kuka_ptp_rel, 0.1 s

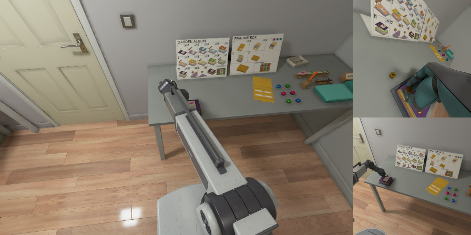R joints -13 78 148 -38 -73 89, 709 48 61, 1 1 -100, 42 -91 0, 12, tips 15 33 122, 24 60 122, 5 59 123, -8 29 64, -17 31 57. Torso joints 675. Base. Camera 25 163 864, 57 -7 -82, -12 -99 0

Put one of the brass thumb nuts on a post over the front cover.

PTP_REL {A1 0.23, A2 0.42, A3 22.9, A4 2.26, A5 -7.15, A6 9.28}
GRIP(0.0)
SET_middle({middle_x 1.0, middle_y 1.2, middle_z 1.1})
